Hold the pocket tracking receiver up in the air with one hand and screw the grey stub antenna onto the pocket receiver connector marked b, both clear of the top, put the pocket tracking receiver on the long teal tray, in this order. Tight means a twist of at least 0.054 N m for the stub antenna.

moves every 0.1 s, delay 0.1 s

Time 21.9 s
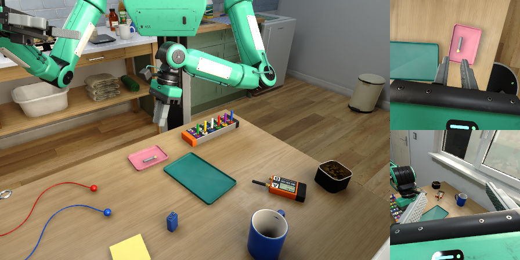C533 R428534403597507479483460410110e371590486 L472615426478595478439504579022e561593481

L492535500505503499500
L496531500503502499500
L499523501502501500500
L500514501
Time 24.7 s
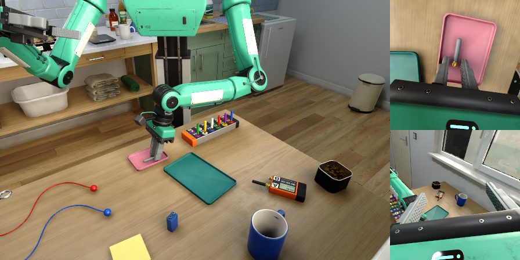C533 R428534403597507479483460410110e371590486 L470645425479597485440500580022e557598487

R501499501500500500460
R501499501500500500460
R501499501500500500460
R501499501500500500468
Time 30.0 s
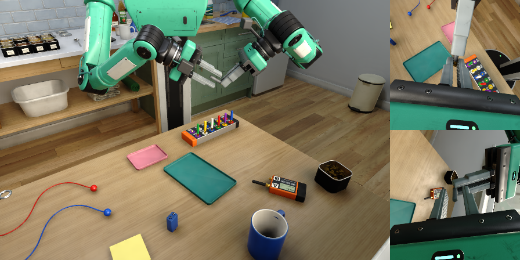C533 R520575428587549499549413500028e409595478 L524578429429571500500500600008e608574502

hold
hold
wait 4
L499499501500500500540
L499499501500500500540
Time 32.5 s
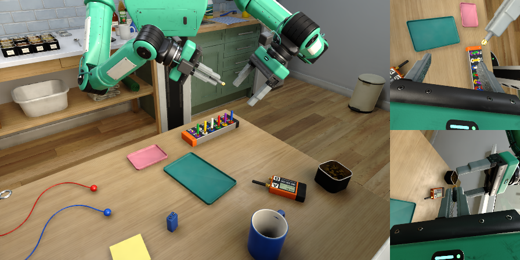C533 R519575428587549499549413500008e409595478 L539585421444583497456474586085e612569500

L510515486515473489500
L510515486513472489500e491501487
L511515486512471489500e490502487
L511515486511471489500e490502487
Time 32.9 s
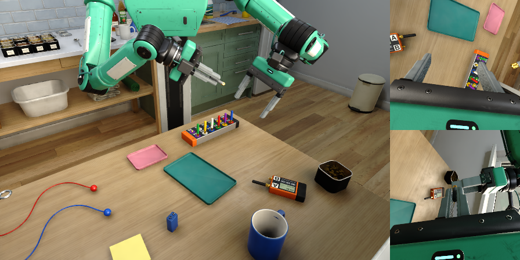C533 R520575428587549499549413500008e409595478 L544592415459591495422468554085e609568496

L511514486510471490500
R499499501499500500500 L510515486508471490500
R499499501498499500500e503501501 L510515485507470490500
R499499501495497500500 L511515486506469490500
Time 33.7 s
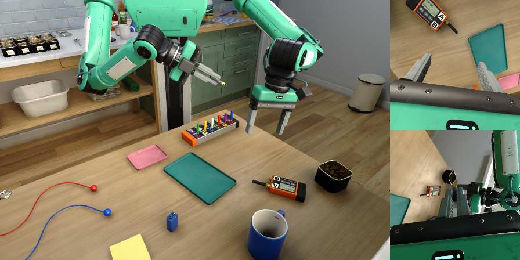C533 R520575428587549499549414517008e408594477 L555605402493599492406491467085e601571487

R498499501484490500500 L510514486499468491500
R498499501483490500500 L511514486498468491500e482509490
R499499501483491500500 L510514486497469491500e483508490
R499499502483491500500 L509516488496472492500e489500489
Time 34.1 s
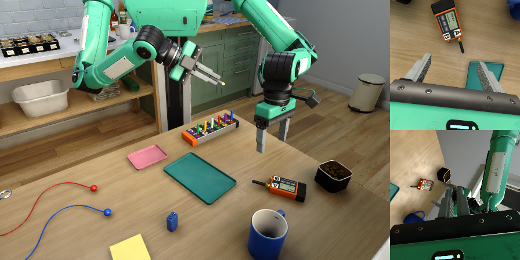C533 R520575428587549499544422544008e405592475 L560612396510599491430500429085e595574483

R499499501484491500500 L508520490496475493500e492499491
R499498501486492500500 L506525494496480494500
R499499501488493500500 L502529498497485495500
R499499502491495500500 L500527501497490497500
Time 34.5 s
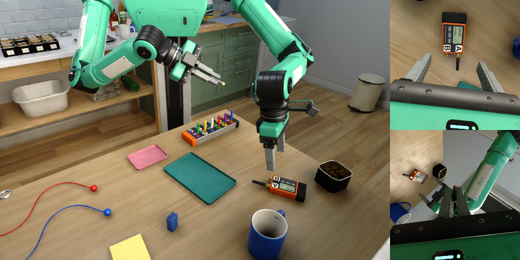C533 R520575428587549499538433564008e403590474 L562622392522597490455501411085e591575481

R499499502494497500500 L500520502498494498500
R499498501496498500500 L499510501499497499500
L499504501
R499499501
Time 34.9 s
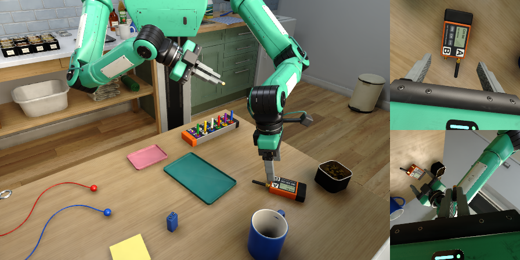C533 R520574428587549499536438570008e402590473 L563628392524597490461500408085e590578482

Re503502502
hold
hold
hold
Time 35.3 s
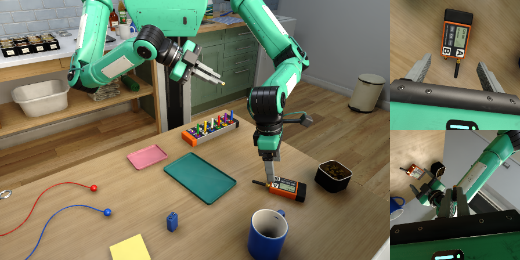C533 R520575428587549499536438569008e403590474 L563628392524597490460500408085e590578482

L501503501
L503509501499499500500
L505517500
R499499501 L507521500500499500500
L507522499
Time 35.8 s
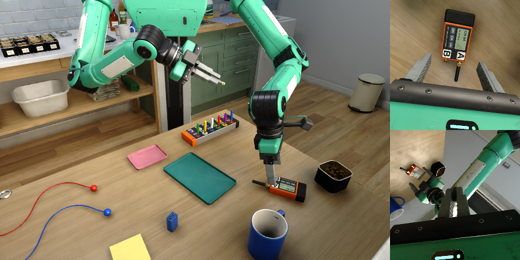C533 R520575428587549499536438569008e403590474 L565634392524597490461500408085e589579483

L506520499
L503517500
L502513500
L501507500
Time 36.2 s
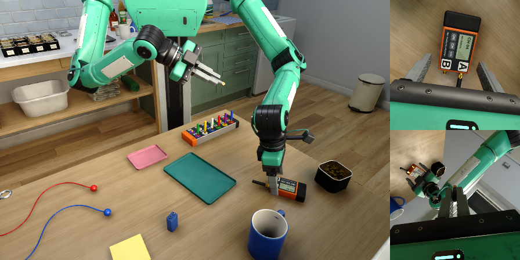C533 R520575428587549499536437569008e403590474 L567642392524597490462500408085e588581483

L500503500
hold
hold
hold
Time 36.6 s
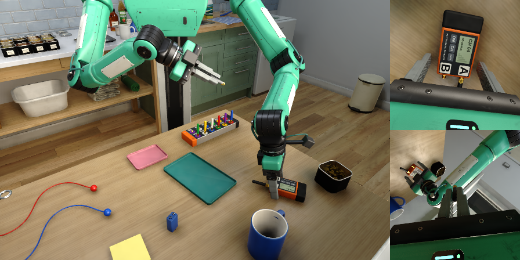C533 R520575428587549499536437569008e403590474 L567644391524597490462500408085e587581483

hold
hold
L500498501
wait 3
L499498501500500500460
L499498501500500500460
L499498501500500500460
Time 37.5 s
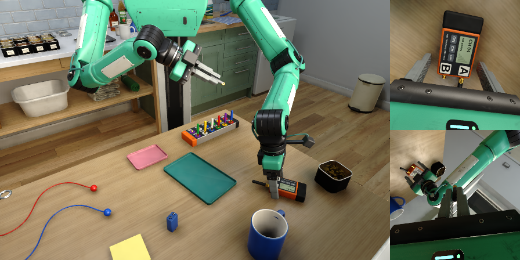C533 R520575428587549499536437569008e403590474 L568644391524597490462500408071e588581483

L500499501500500499460
L500499501500500499490
L499499501500500500490
L499495501500500500490
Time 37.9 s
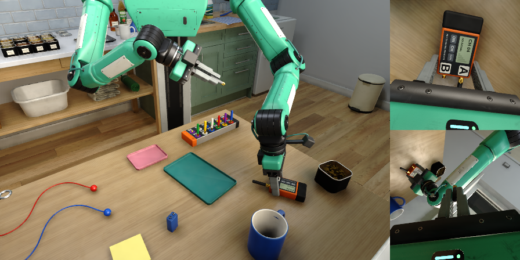C533 R520575428587549499536437569008e403590474 L568644391524597490462500408059e587581483

L499489501
L499477501
L499465501499499500500
L500455501
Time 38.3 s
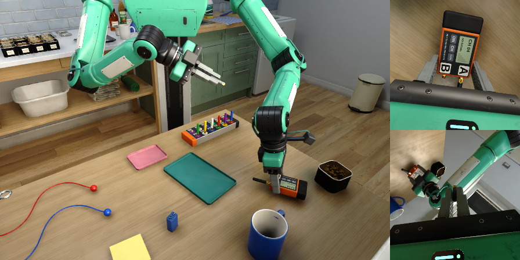C533 R520575428587549499536437569008e403590474 L568638391524597490462500408059e590578483

L500452501500500501500
L497452505501499503500e513480493
L492454512501496505500e515482497
L485457524501492510500
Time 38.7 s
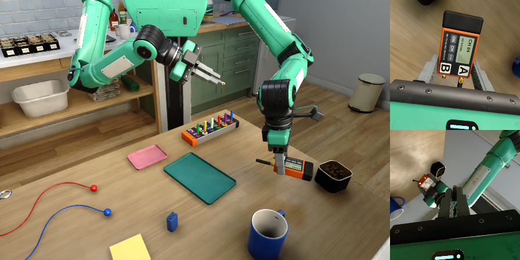C533 R520575428587549499536437569008e403590474 L567619393521597490463499407059e596571482

L477462537502489516500
L473464547503486520500e518500521
L469466552505485522500e525492523
L468467550506485522500e525488521
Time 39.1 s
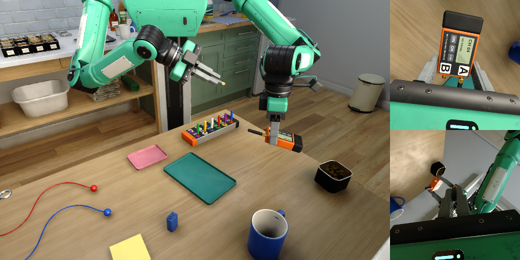C533 R520574428587549499536437569008e403590474 L557603408500600494481494402059e604570490

L468469545506487520500e516495518
L468473534506490515500e509497509
L470478521504494509500e503492496
L472481510502497504500e496494488
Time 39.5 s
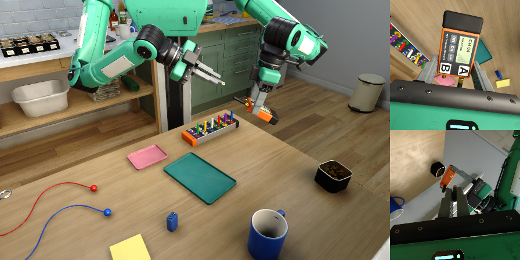C533 R520575428587549499536438569008e403590474 L544592424476597499498499400059e610567495

L473484504
L477487502
L484490501e494496488
L491494502e499494493
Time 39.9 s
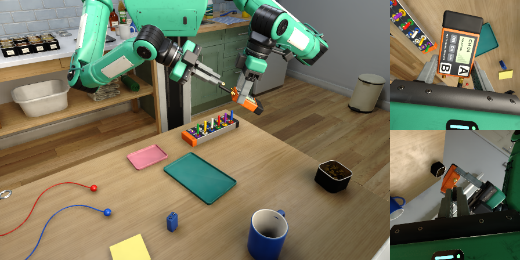C533 R519575428587549499536437569008e403590474 L535586425474597500500500400059e606566489

hold
hold
hold
hold
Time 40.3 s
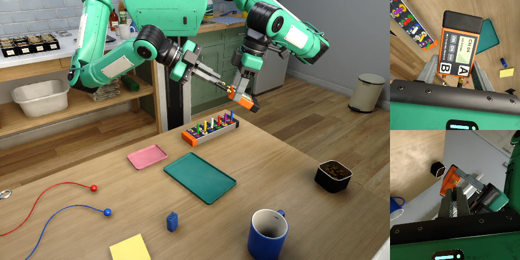C533 R520575428587549499536437569008e403590474 L533585425474597500500500400059e607565489

hold
R500500502
R501501503500501501500
R502502503 L499498501
R502502503499501501500
R502502502
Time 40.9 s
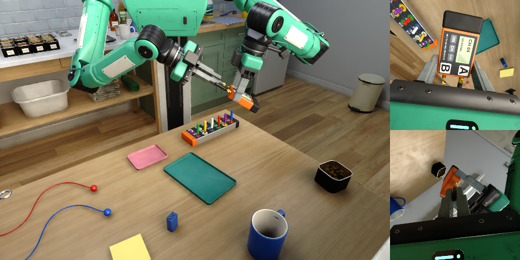C533 R520576428587550498537438569008e403590474 L533585425474597500500500400059e607565489

R502501501
R502501501
R502500501
R501500501
